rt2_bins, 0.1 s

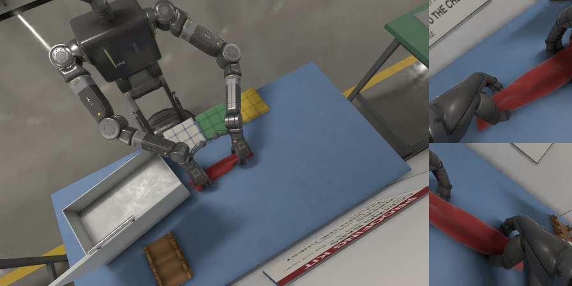R 624 52 866, -1 13 -99, 100 8 0, 48, tips 16 10 124, 23 81 125, 6 65 126, -10 41 57, -22 41 52. L 615 235 867, 0 -14 -99, -100 0 0, 40, tips 15 -14 125, 23 -69 125, 6 -68 126, -10 -43 56, -22 -42 51. Base. Camera 935 14 2019, -36 13 -92, 48 87 -6

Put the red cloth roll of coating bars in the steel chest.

0 129 128 129 128 128 128 166 128 128 128 128 128 128 128 128 128 128 128 128 128 129 127 127 128 129 128 128 128 189 128 128 128 128 128 128 128 128 128 128 128 128 128 128 128 128 128 128
